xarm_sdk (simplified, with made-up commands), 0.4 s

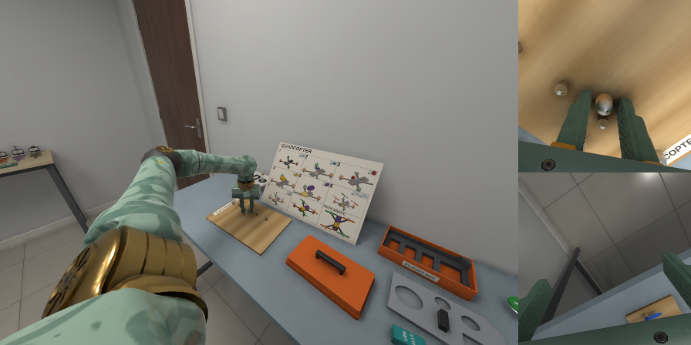R 398 -379 137, 0 0 -100, 0 100 0, 110. L 413 623 24, 0 0 -100, -80 60 0, 27. Base. Head 60 26. Camera 157 80 500, 45 78 -44, 86 -50 0
right.set_servo_cartesian([398.1, -379.5, 136.6, -179.7, 0.0, -179.9])
right.set_gripper_position(850)
left.set_servo_cartesian([413.0, 623.2, 23.7, 179.9, 0.2, -127.2])
left.set_gripper_position(208)
base.move(0.0, 0.0, 0.0)
head.move(59.8, 26.2)

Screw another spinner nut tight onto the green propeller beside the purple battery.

right.set_servo_cartesian([398.3, -379.7, 136.6, -179.8, 0.0, -179.9])
left.set_servo_cartesian([413.0, 623.8, 22.2, 179.9, 0.2, -126.7])
left.set_gripper_position(0)
head.move(59.8, 26.3)
